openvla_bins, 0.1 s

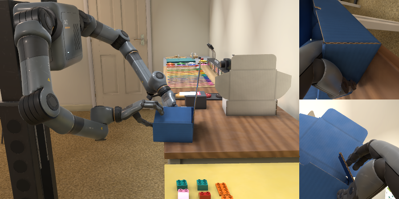R 23 74 1227, 84 51 18, 54 -80 -25, 52, tips 16 15 124, 27 82 125, 6 85 124, -16 85 121. L 140 91 1423, 66 73 17, 11 -32 94, 4, tips 14 -35 124, 24 -55 124, 6 -56 124, -13 -57 120. Base. Camera 1247, -4 -97 -25

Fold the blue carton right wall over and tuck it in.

128 129 131 126 115 130 144 126 129 128 128 128 128 128 129 128 128 131 128 128 128 128 128 128 128 0 128 128 128 128 128 128 128 128 128 128 128 128 128 128 128
